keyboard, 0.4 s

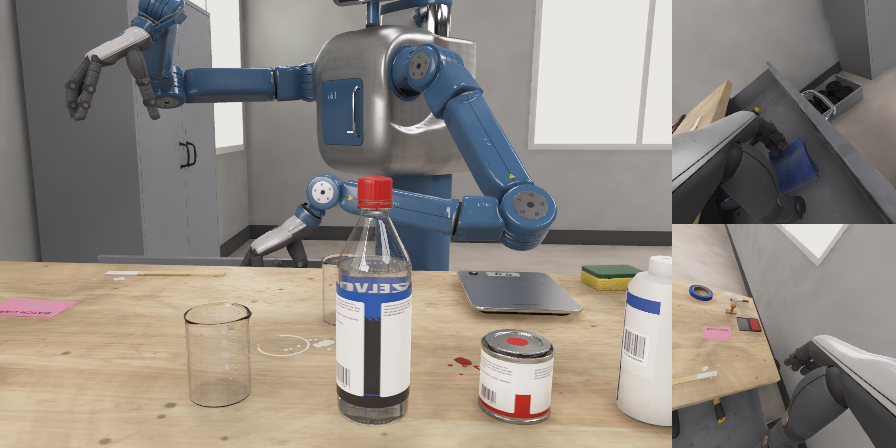R -489 -26 1257, 0 100 0, -77 0 -64, 136, tips 21 -15 175, 30 148 177, 6 149 178, -18 150 173, -40 147 146. L -143 396 1261, 0 100 -1, 100 0 -10, 85, tips 21 -13 177, 34 -119 178, 9 -120 178, -14 -57 94, -30 -55 85. Camera 1199, 0 18 98, 100 0 0

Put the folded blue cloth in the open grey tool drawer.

L> r21 x1
